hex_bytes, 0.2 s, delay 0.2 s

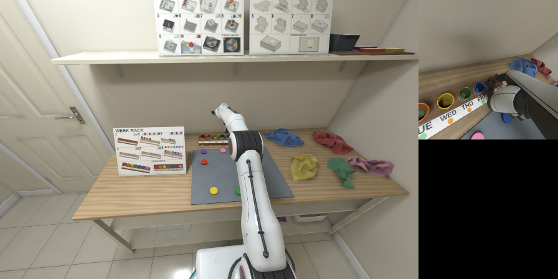R 149 672 826, -13 99 -9, 80 15 58, 0, tips 46 111 134, 41 156 172, 8 57 91, -14 54 84, -31 53 77. Base. Camera 736, 0 63 78, 100 0 0

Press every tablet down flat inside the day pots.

7FE806819800800800FFE800800800800800800800800800800800800800800800800800800
